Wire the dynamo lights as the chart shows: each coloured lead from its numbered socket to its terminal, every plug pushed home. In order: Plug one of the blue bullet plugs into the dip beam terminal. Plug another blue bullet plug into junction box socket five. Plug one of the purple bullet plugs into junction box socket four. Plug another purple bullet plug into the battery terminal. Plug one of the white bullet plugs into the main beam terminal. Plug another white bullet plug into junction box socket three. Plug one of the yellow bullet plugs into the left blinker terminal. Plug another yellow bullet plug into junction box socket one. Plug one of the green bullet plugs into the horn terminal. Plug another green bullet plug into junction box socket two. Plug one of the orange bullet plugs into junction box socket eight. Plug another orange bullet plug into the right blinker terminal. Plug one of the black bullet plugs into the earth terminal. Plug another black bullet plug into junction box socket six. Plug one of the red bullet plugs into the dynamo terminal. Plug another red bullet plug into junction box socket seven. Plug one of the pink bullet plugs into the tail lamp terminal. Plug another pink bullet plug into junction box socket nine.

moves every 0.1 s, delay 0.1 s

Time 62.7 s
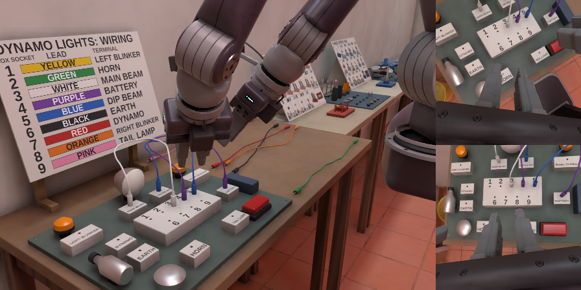C520 R502563426448581526544500590023e581470432 L487562402486582555597500524022e535459374

hold
hold
B504497500
B512493500
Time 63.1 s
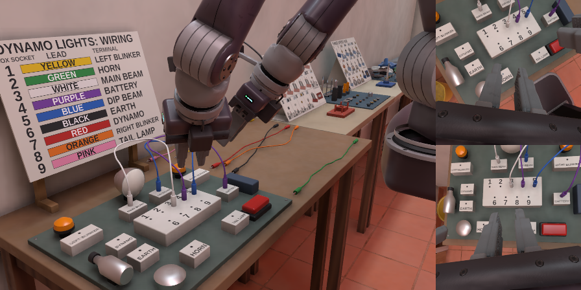C520 R502563427448581526544500590023e580470433 L487562402486582555597500524022e535459375

B521487500
B529482500
B536478500
B542474500
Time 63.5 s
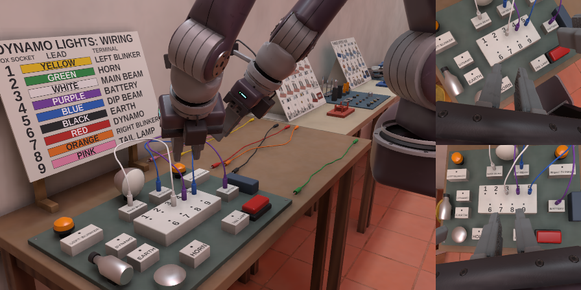C520 R497562440448581526544500590023e575470446 L482562415486582555597500524022e530459388

B548470500
B553468500
B556466500
B557465500
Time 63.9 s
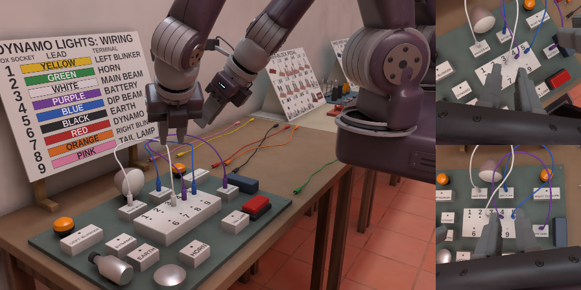C520 R489562461448581526544500590023e565470470 L473562436486582556597500524022e520459413

B557464500
B557465500
B555466500
B551469500
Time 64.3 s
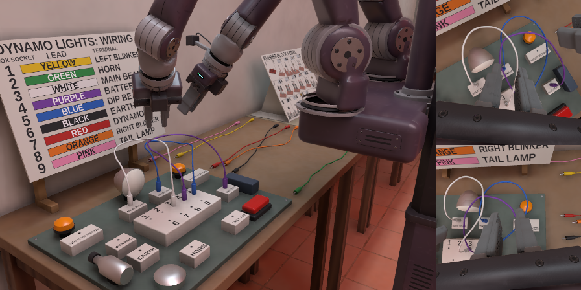C520 R477563489448581526544500590023e554470497 L462562464486582555597500524022e509459439

B546471500
B539475500
B533480500
B526485500
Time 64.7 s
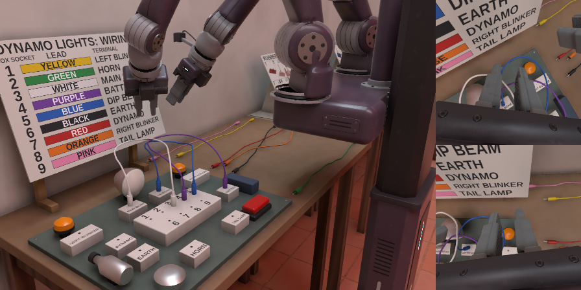C520 R468563512448581525544500590023e547470517 L453563487486582555597500524022e502459459

B518489500
B508494500
hold
hold
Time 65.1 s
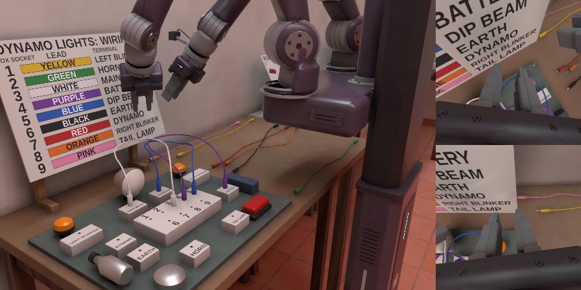C520 R466563517448581525544500590023e545470522 L451563492487582555597500524022e500459464

hold
hold
hold
hold
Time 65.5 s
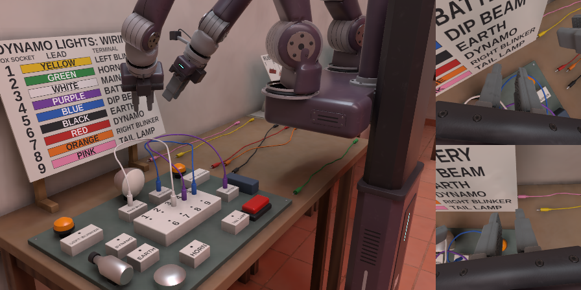C520 R466563516448581526544500590023e545470522 L451562492486582555597500524022e500459464

hold
hold
R511499515501502498509 L507497508500503501509
R520500533503504495500 L511495518499506501500
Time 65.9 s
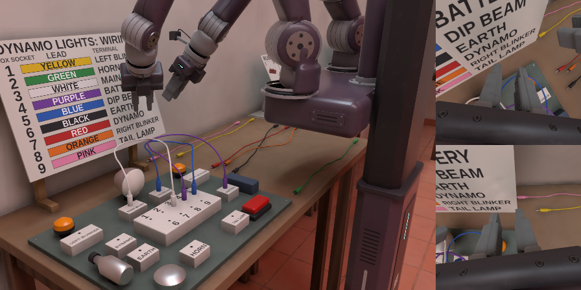C520 R467563517448581526544500590023e545469523 L451562492487582556597500523022e500459465

R526501545505504493500 L515494525497507503500
R529502551507503492500 L516495527496507505500
R531502552509501490500 L516496526495508507500
R531503551510499488500 L515498524494509509500
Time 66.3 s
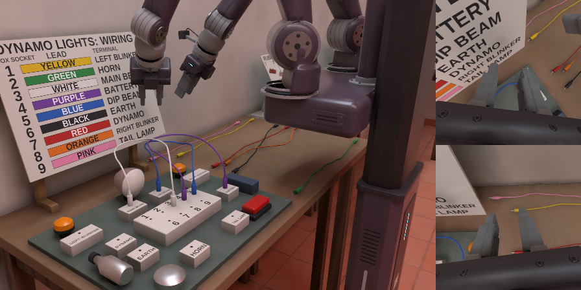C520 R478563537458584535548488587032e548464531 L457561503488584553599507513031e506456471

R531504551512497486500 L514499522492509511500
R531504551513495484500 L513500522490509513500
R531504551512493482500 L512501521489510514500
R532505551512492481500 L512502521487511514500
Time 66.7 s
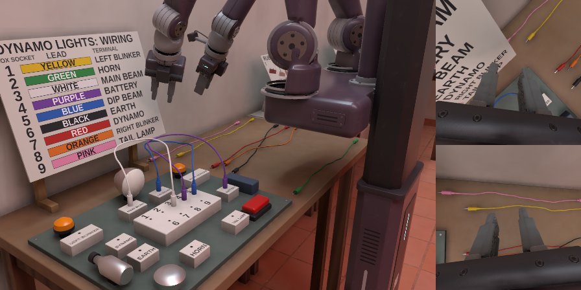C520 R491565559474584547537464586032e549462539 L462561513479588543597525497031e515454477

R532506551511492481500 L512503520486511514500
R532507551510492480500 L511505520485511514500
R532508550509493479500 L510507519484511513500
R532509550507493478500 L509508519483512512500
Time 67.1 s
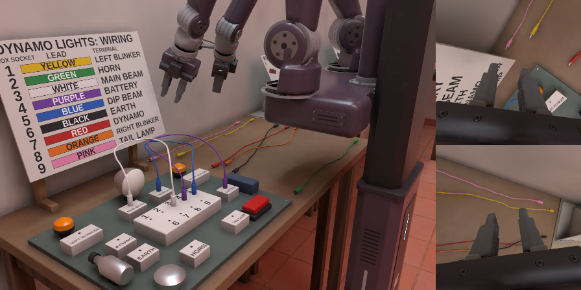C520 R504568581492582557512444582032e546464547 L467563522466590528587541474031e518454486

R531510550506492477500 L507509518481511511500
R530512550505492477500 L506510517479510511500
R530513549503492477500 L506513516477509511500
R531513548502492476500 L506514515476508511500
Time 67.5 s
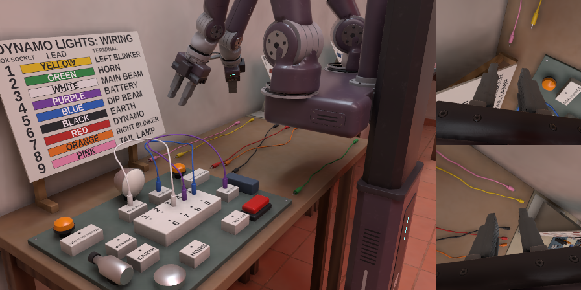C520 R517573602512577562483440578032e542469559 L470568530453588507573543448031e516456504

R530515547501490475500 L505516513474506511500
R528517545499489475500 L504517512473503510500
R526519544498488474500 L503519511472499508500
R523520541497488474500 L501521510473495507500
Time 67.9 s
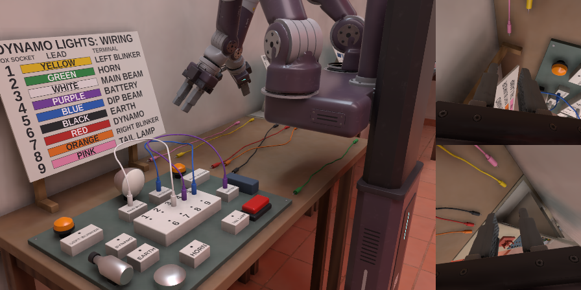C520 R529581622530570564451454574032e538480573 L471576536440577477564528428031e518471526

R520521537495487475500 L501523508476491505500
R516522533494486475500 L501526507479487502500
R512527529495485476500 L500533507484485499500
R507532524495487479500 L497540507489484497500
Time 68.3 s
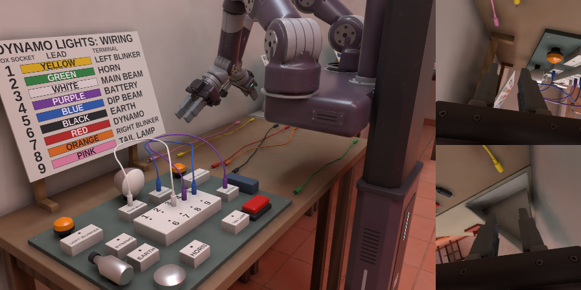C520 R537591639543562566425484564032e536494585 L472587540444560443574505433031e516498541

R501532514497491487500 L495540505495488498500
R496526505499495494500 L494534503501494500500
R496514499 L495519501
R499503498
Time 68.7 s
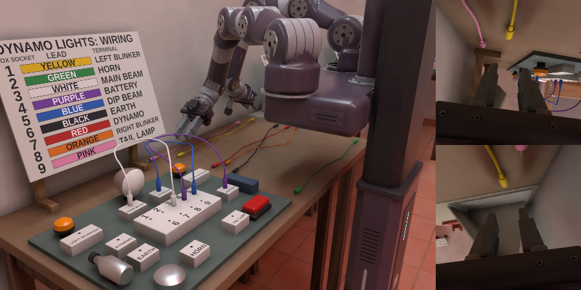C520 R537604644546557568417501556032e533507588 L470603543455557431584499445031e512517543

hold
hold
hold
hold
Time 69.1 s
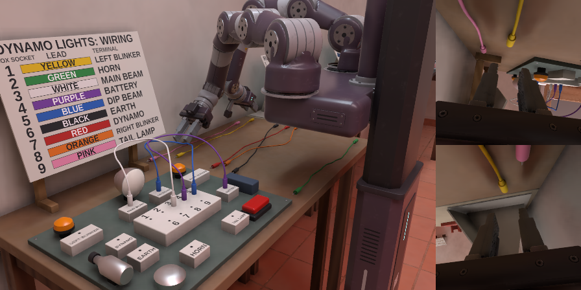C520 R537604644545557568417500555032e533507588 L470603543455557432583500445031e512516543

R500499498 L499500498
R499499498 L498500498
R499499498
hold
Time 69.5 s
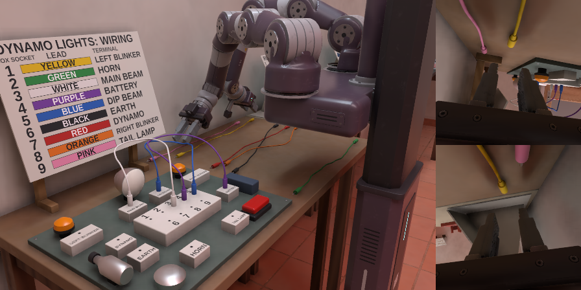C520 R536604644545557568417500555032e533508588 L469603543455557432583500445031e512517543

hold
hold
R501502499 L500503499
R502506499 L500507500
R502510499 L500511500
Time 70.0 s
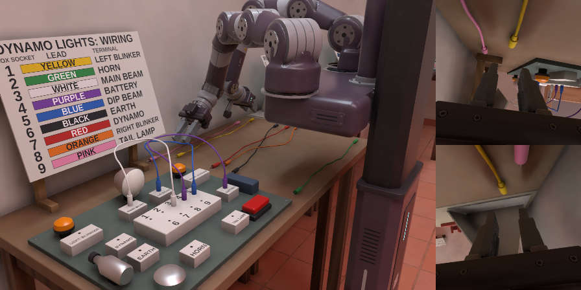C520 R537606644545557568417500556032e533509588 L469605543455557432583500445031e511518543

R501513499 L500514500
R501515499 L501515500
R501515499500499500500 L501515499
R501511499 L500512499
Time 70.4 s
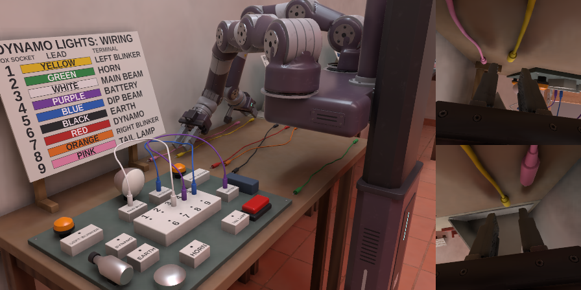C520 R537611644546557568417500556032e533515589 L469611544455557432583500445031e512525543

R501507499 L500508499
R500503499
hold
hold
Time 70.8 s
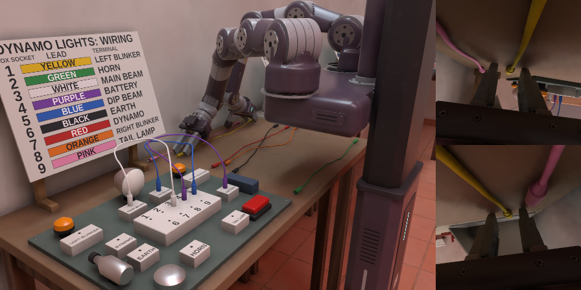C520 R537615644545557568416500555032e533517589 L469614544455557432583500445031e512528543

hold
R500499499500500500468 L500500498500500500468
hold
L500499499
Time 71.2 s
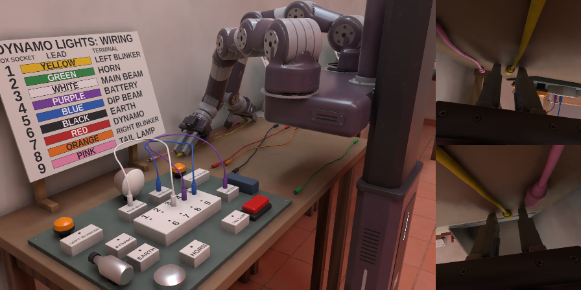C520 R537615644545557568416500555011e533517589 L469614544455557432583500445010e512528543

R501498498
hold
hold
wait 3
L502499498
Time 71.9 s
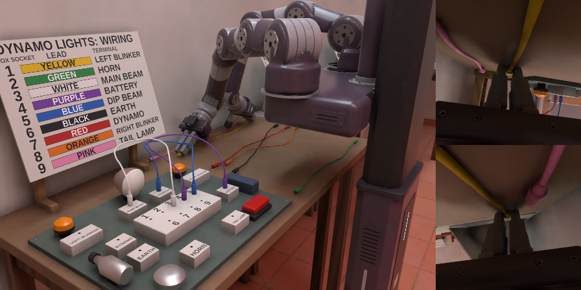C520 R537614644545557568416500555011e533517589 L469614544455557432583500445010e512528543

hold
hold
L500499499
hold
R501498499 L501497498
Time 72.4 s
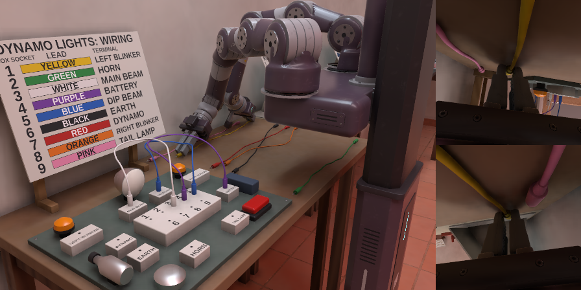C520 R537614644545557568416500555011e533517589 L469614544455557432583500445010e512528543

R506492496500501500500 L505485496500499502500
R511485493500503501500 L510472494502498506500
R511480490501506504500 L510467492507494513500
R508479488503508508500 L508467490513490519500
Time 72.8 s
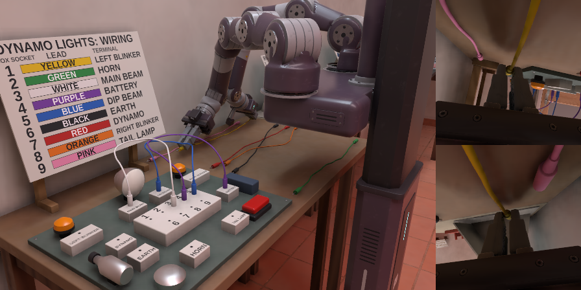C520 R541609642546559567419498558011e534510588 L472605542452556433585511448010e514516544

R502480486504509512500 L505471490518489520500
R499480485504510514500 L503474490520489519500
R497481485504511515500 L501477490522489517500
R495482484504511516500 L500478490524490515500
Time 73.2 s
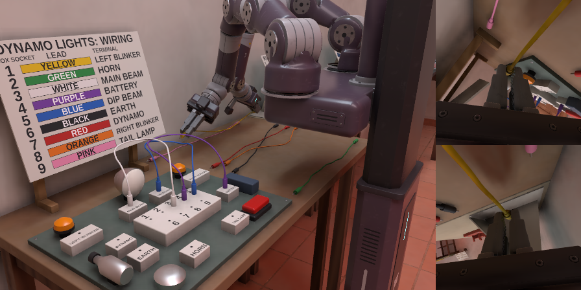C520 R540600635542564564432476570011e535499585 L473593538445562444582551475010e516498541

R493481481504511518500 L500478488526490512500
R490478477503512520500 L499477486527491508500
R486475471502512522500 L497475484527492502500
R480472465502511524500 L495473481528493498500
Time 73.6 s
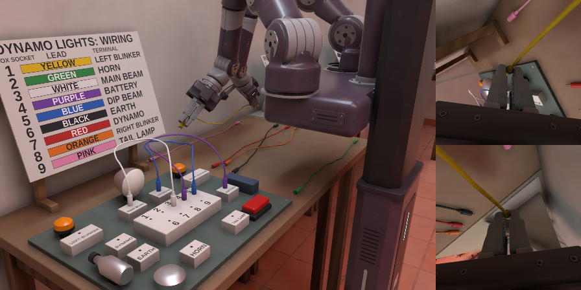C520 R535591624531573561457454577011e538486578 L472582532445576466579561510010e516478529

R477472462500510524500 L493474478528491496500
R476473460499509523500 L492476476527489495500
R474474459497508522500 L491478476526487495500
R473475458496507522500 L490479476525486494500
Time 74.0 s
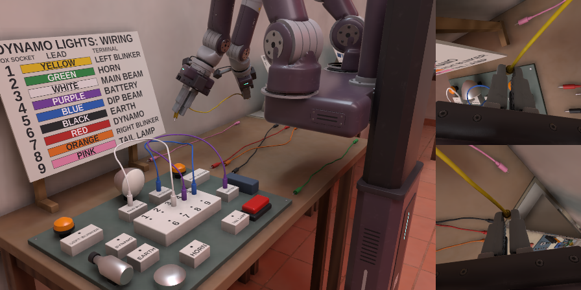C520 R524579607512581557485445582011e544471565 L468572522455589492578544545010e513460507

R472477456495506522500 L488480475523488494500
R470478454494504521500 L486481473520490495500
R469479452492503520500 L485483472517493496500
R469480451491502519500 L483484472515496497500
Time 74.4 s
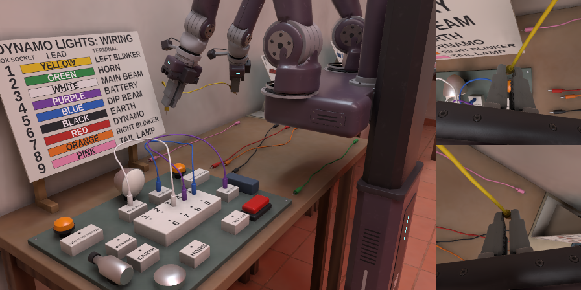C520 R511570587489586550507451587011e551462553 L462564510462591514573521565010e514452486

R470482451490501518500 L482486471512498497500
R470483451489500517500 L481488471511499498500
R469485449487500516500 L480489470511499498500
R469486448487500515500 L480490470511499499500
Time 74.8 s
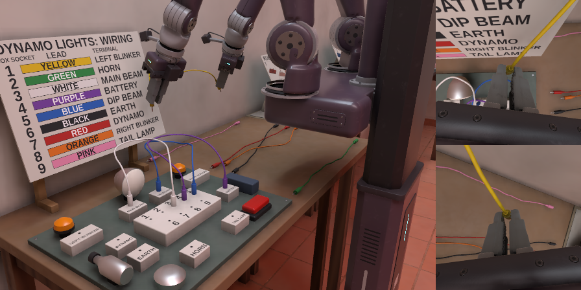C520 R498563566469588536518468593011e557457545 L453559497465589529573506568010e512450475

R470487447487500514500 L479492469510500500500
R471488447487500512500 L479493468508501500500
R472490447488498510500 L479494468506502501500
R472492447489496509500 L478496467504503503500
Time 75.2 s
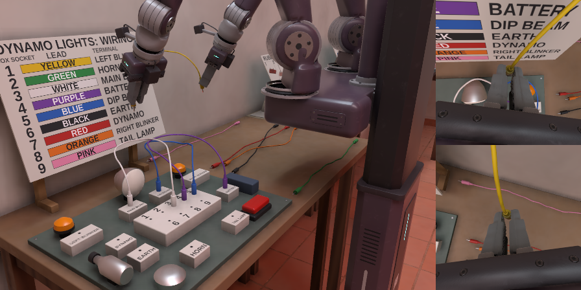C520 R485559543454586521521488597011e558457539 L443557482466585541575498566010e505452465

R472493447491494508500 L476498466503501503500
R473494448492493507500 L477500467502498503500
R476495452494493507500 L479501470500496503500
R481496460496493506500 L482500475499495503500
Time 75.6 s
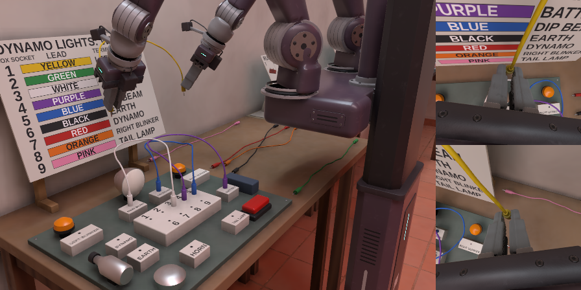C520 R473557522445583508513499599011e554461532 L433557468462582542573499568010e499457457

R490497477 L490499486
R497498493
hold
R501499501
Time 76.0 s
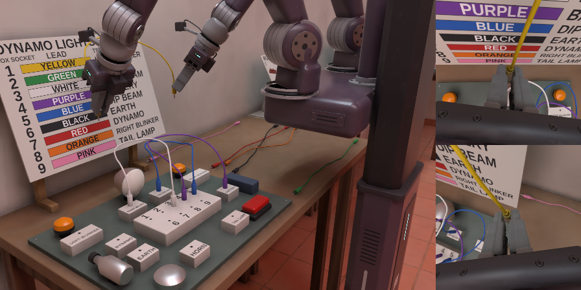C520 R472557518443582506511500599011e553462530 L431557466460582541572501569010e498458456

hold
L501499499501500500500
hold
R502499501
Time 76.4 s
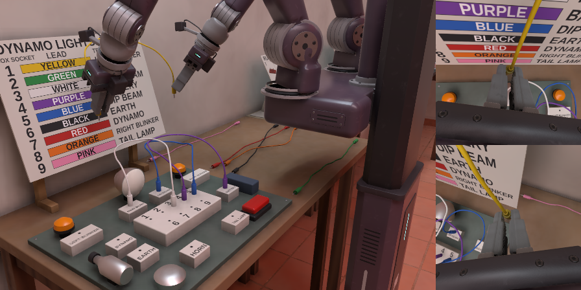C520 R471557518443582506511500599011e553462530 L431557466460582541572500569010e498458455

L502499501
hold
hold
hold
B498501500
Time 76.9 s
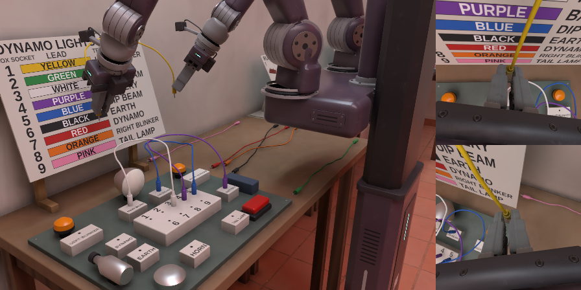C520 R472557518443582506511500599011e553462530 L431557466460582541572500569010e498458455

B492505500
B482510500
B473515499
B465521499
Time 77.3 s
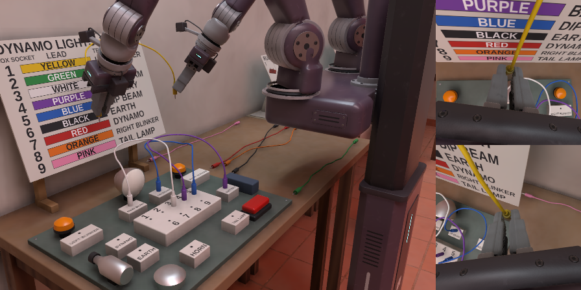C520 R474557512443582506511500599011e556462523 L434557460460582541572500569010e501458448

B457525499
B452528499
B447530499
B444532500
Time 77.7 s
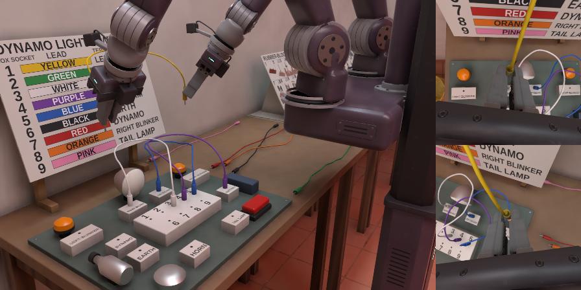C520 R483557492443582506511500599011e566462501 L442557440460582541572500569010e510458426

B443533500
B442534499
B444532499
B448530499
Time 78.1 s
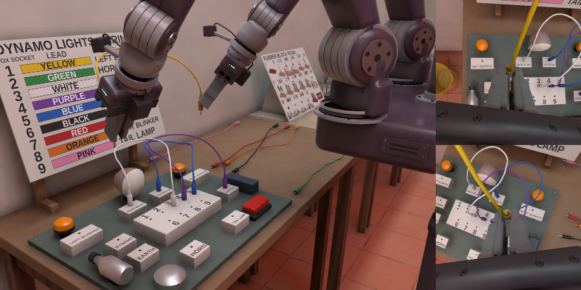C520 R496557463443582507511500599011e577462475 L455557411460582542572500569010e521458400

R501500503 B451528499
B458525499
B464521500
B473515500
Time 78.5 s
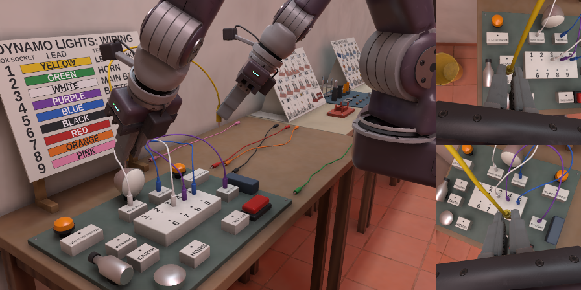C520 R505557443443582507511500599011e586462455 L464557391460582542572500569010e530458380

B482510500
B492505500
hold
hold
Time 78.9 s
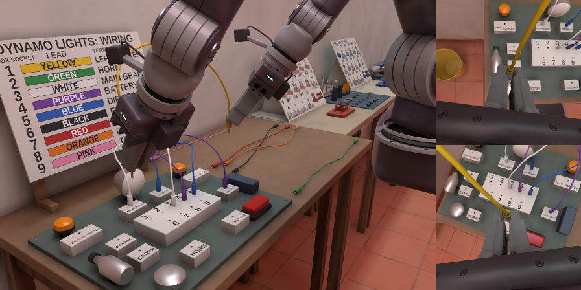C520 R507557438443582507512500599011e588462450 L466557386460582542572500569010e532458375

hold
hold
hold
hold
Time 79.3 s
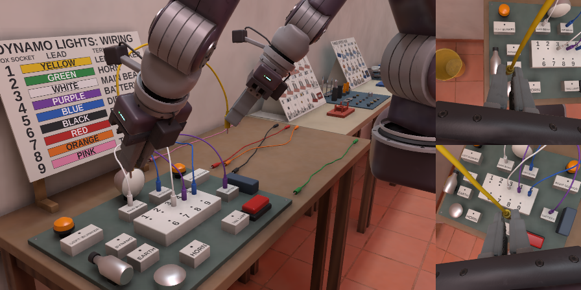C520 R507557438443582507512500599011e588462450 L466557386460582542572500569010e532458375

hold
hold
hold
hold
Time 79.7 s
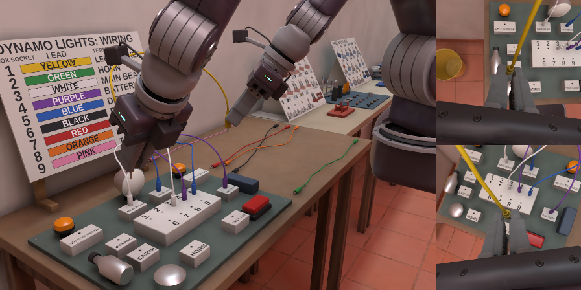C520 R507557438443582506511500599011e588462450 L466557386460582542572500569010e532458375

hold
hold
R491499496 L492499508
R479499493 L481499517
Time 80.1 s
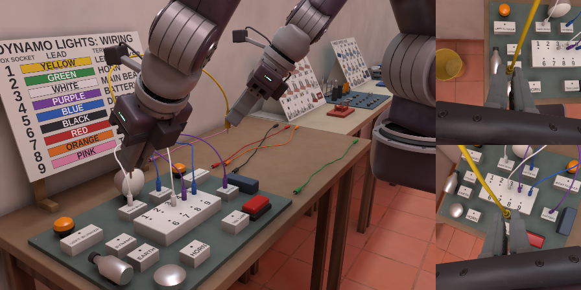C520 R504557437443582507512500599011e587463449 L463557388461582542572500569010e531458376

R470501490 L472501523
R465502489 L468502526
R464504488 L467504528
R465507488 L468507528
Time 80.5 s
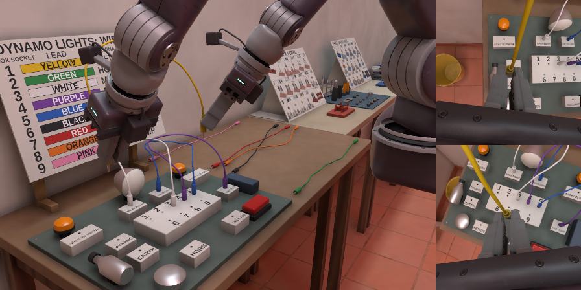C520 R488559432444583507512500599011e576469446 L449560400461582542573499569010e523463381

R467514489500499502500 L471514525
R470521489 L473520523501499502500
R476528491 L478528519
R481534493 L484534515
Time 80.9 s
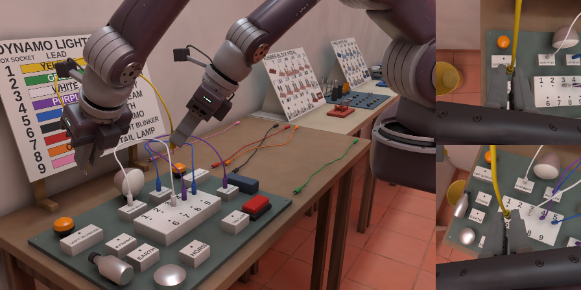C520 R477568428443582506511500599011e566483442 L439569408461582542572499569010e512474386

R488539496 L489538510
R493541498 L494540506
R497542498 L497541503
R499542499 L500541502
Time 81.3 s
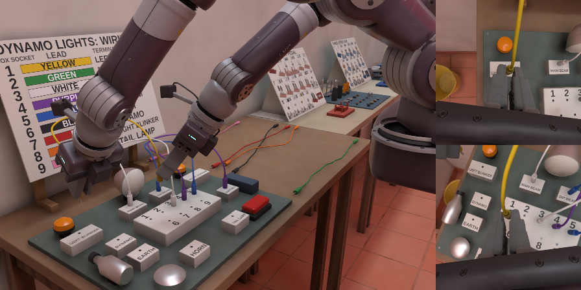C520 R472589426443582506511500599011e560499440 L434589412460582542572499569010e505488388

R500534500 L501534500
R502526501 L502526499
R503513501 L502513499
R502503500
